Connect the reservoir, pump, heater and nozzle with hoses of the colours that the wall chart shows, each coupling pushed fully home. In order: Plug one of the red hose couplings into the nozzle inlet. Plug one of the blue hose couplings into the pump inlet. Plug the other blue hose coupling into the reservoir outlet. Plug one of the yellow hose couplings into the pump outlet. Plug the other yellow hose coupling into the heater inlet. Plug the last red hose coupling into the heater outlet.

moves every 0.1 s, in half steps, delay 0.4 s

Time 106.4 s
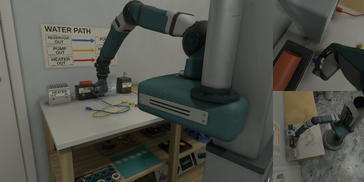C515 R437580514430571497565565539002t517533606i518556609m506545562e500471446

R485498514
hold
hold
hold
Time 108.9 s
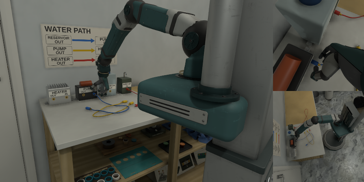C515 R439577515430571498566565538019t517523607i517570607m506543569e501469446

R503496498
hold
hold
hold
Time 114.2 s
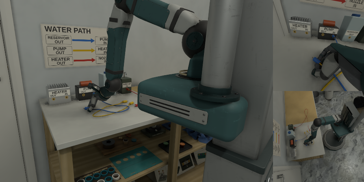C515 R439588469447584488478500598007t518530606i519560608m506543574e493461434

Rm500500497
Rt500505498i501493497m500500497
Rt500506497i501492496m500500497
Rt501507497i502490495m500500497
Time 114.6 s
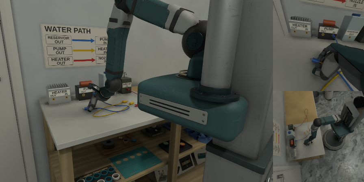C515 R439588469447584488478500598002t518533605i519558606m506543571e493461434

Rt501509496i502489494m500500497
Rt501510495i502488493
Rt501511495m500501498
hold
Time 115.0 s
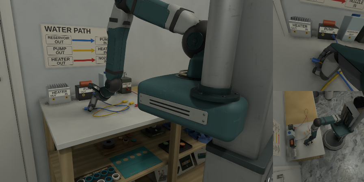C515 R439588469447584488478500598002t518534605i518558607m506543567e493461434

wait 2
R499496498
R499488498
R500478500t501509495i502489494m500501499
R500470500t500505498i501493497
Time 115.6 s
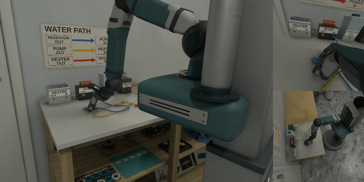C515 R439588469447584488478500598002t518534605i518558607m506544563e493461434

R500470500t500503499i501495498
R500478500
R500486500i501494497
R500492500
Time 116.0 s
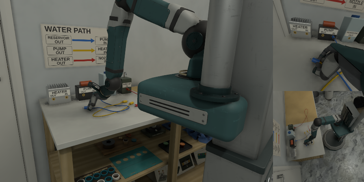C515 R439586469447584488478500598002t518534605i518558607m506545563e493459433

hold
R500498500
hold
hold
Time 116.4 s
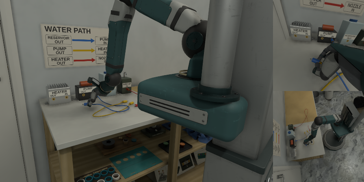C515 R439581469447584488478500598003t518534606i518558608m506545562e495455431

R504478505491508502500t501506497i502493496
R508460514482520506500t501506496i502492495
R527462542473536508500t501507496i502491495
R546482570467548510500t501506497i501492496
R559496591467556513500
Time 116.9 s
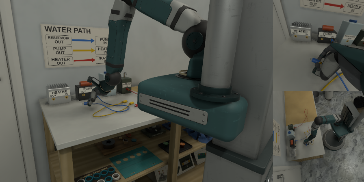C515 R439581469447584488478500598003t518534606i518558608m506545562e495454431

R566504596467556513500t501508496i501490495
R567508597470556513500t501510495i502489493
R565508599470556513500t501512494i502487492
R567510597473556513500t502514493i503485491
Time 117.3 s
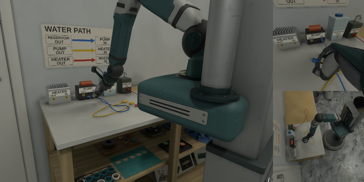C515 R445574479438577487504520598003t518534606i519558608m506545562e501449432

R565508599473556513500t502516491i501484489
R555512602473558513500t503517490i500483488
R538516599474554515500t503519489i504481488
R513520580478542511500
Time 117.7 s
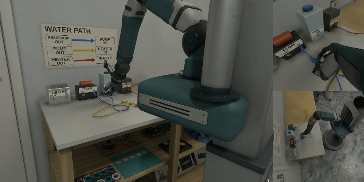C515 R456575499428569499538542582003t518534606i522558608m506545562e508451440

R494518558485528507500
R488512534492514503500
R493506518497506502500
R499502508t503517490i504483489
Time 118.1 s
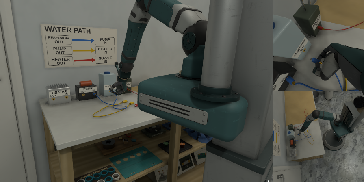C515 R465578519424563516560560553002t517534606i519557608m506545562e513456447

Rt503513493i503486492m500500499
R500500500500500500500t502509496i502490495
Ri502491495
hold
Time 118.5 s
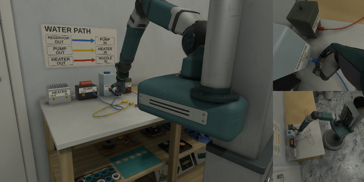C515 R463580525424562519563565543002t517534606i518557608m506545562e513463451

Rt501509496m500500501
hold
hold
R500504503
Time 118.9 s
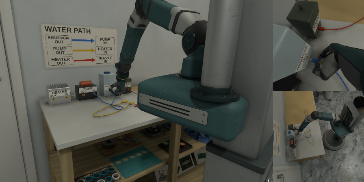C515 R463580526424562519563565543003t518534606i519557608m506545561e512463451

R498506507
R496506511
R493502510
R494500509
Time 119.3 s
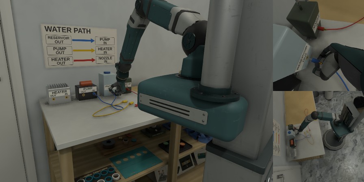C515 R463580526424562519563565543003t518534606i519557608m506545562e512463451

R496498508
R494498509
R494498509
R493496508
